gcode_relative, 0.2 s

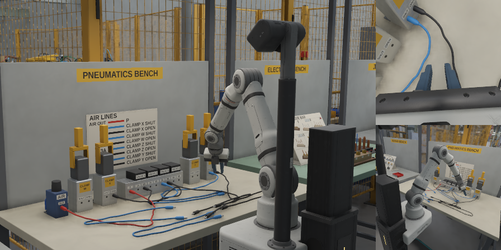R 598 -241 93, 28 -42 -87, -83 -56 1, 24. Base. Camera -954 1321 633, 74 -65 -15, -66 -75 0

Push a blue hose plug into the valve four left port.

G91 G1 X-15.0 Y16.5 Z-3.3 A-0.1 B-0.1 C-7.9 S24.4
